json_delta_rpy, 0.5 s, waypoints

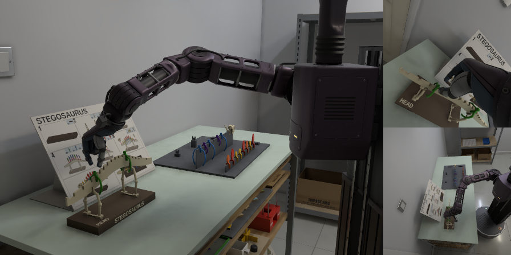R 637 -4 170, 1 1 -100, 89 -46 1, 8, tips 13 25 105, 13 54 105, 6 36 62, -8 34 55, -18 33 50. Base. Camera 342 908 474, 4 -97 -22, -100 -4 0

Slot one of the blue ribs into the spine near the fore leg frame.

{"arm": {"position": {"x": -56.0, "y": -95.2, "z": 30.8}, "rotation": {"roll": -0.1, "pitch": 0.1, "yaw": 0.0}, "grip": 0.09, "thumb": {"thumb_x": -0.1, "thumb_y": 0.1, "thumb_z": 0.0}, "index": {"index_x": -0.4, "index_y": 0.6, "index_z": -0.2}, "middle": {"middle_x": 0.0, "middle_y": 0.0, "middle_z": 0.3}, "ring": {"ring_x": 0.0, "ring_y": -0.2, "ring_z": 0.1}, "little": {"little_x": 0.2, "little_y": 0.0, "little_z": 0.1}}, "base": {"forward": 0.0, "left": -0.2, "turn_left": 0.0}}
